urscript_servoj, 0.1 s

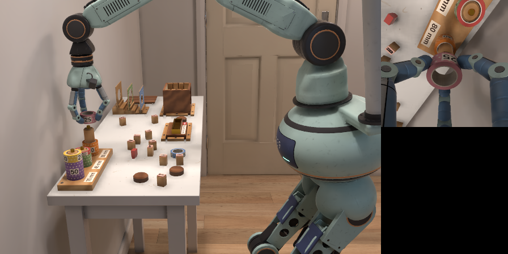R joints 6 47 62 0 63 4, 623 -64 134, 0 -1 -100, 99 -17 0, 37, tips 0 -27 146, 23 14 146, -23 13 146. Torso joints 265. Camera 489 1165 501, -12 -94 -32, -99 14 -2
servoj([0.0966, 0.8210, 1.0802, 0.0053, 1.0938, 0.0738])
rq_move(188)
set_thumb([0.000, -0.027, 0.146])
set_index([0.023, 0.014, 0.146])
set_middle([-0.023, 0.013, 0.146])
set_torso([0.265])

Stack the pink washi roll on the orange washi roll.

servoj([0.0994, 0.8186, 1.0847, 0.0139, 1.0905, 0.0658])
rq_move(215)
set_thumb([0.000, -0.010, 0.138])
set_index([0.000, 0.000, 0.133])
set_middle([0.001, 0.000, 0.133])
